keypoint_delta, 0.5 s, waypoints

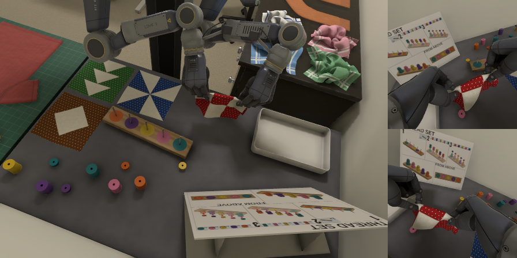R 96 606 471, 37 93 -7, -18 0 -98, 0, tips 14 43 125, 16 55 127, 6 45 62, -10 44 56, -22 42 51. L 203 605 450, -37 93 7, 18 0 98, 0, tips 16 -39 123, 17 -53 124, 7 -45 63, -10 -43 56, -22 -42 51. Base. Camera 740, 8 87 49, 100 -9 0

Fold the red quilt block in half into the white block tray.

R501500499500501501500501501t503520493i504479492m500500500r500500500l500500500 L501500499500500501500500501t503472486i505526486m500500500r500500500l500500500 B577490618
